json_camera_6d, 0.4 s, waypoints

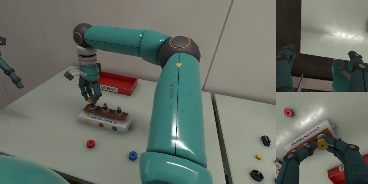R -179 23 630, -7 83 55, -71 -43 56, 18, tips 0 -18 145, 12 16 146, -12 18 146. L -469 -36 551, -6 84 55, 99 13 -9, 126, tips 0 75 145, 12 -74 147, -12 -74 147. Base. Camera 482, 6 -83 -55
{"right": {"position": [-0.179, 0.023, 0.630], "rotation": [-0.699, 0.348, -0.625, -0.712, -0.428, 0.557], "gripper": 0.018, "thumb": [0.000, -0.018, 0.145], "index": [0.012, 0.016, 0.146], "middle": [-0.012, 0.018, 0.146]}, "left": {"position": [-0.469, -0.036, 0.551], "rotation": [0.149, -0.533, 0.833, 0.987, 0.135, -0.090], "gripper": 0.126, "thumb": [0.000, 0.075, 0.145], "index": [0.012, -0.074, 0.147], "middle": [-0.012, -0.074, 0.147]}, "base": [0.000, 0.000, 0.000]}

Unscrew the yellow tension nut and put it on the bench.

{"right": {"position": [-0.179, 0.021, 0.630], "rotation": [0.190, 0.549, -0.814, -0.979, 0.042, -0.201], "gripper": 0.003, "thumb": [0.000, -0.007, 0.141], "index": [0.012, 0.010, 0.143], "middle": [-0.012, 0.010, 0.143]}, "left": {"position": [-0.469, -0.036, 0.551], "rotation": [0.149, -0.533, 0.833, 0.987, 0.135, -0.090], "gripper": 0.126, "thumb": [0.000, 0.075, 0.145], "index": [0.012, -0.074, 0.147], "middle": [-0.012, -0.074, 0.147]}, "base": [0.000, 0.000, 0.000]}
